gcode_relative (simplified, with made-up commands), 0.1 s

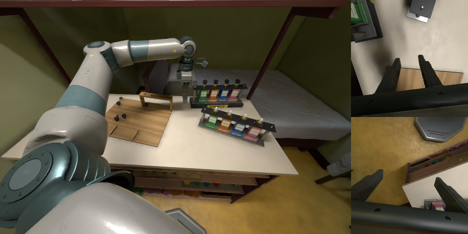R 438 -283 258, 0 0 -100, 0 100 0, 128. L 616 315 160, 1 -1 -100, -83 -55 0, 44. Base. Head 34 44. Camera 123 46 553, 59 40 -70, 56 -83 0

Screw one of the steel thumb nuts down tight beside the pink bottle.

T1 G91 G1 X0.0 Y0.3 Z0.1
T2 G91 G1 X-5.6 Y28.2 Z0.1 A0.0 B0.0 C2.4 S44.0
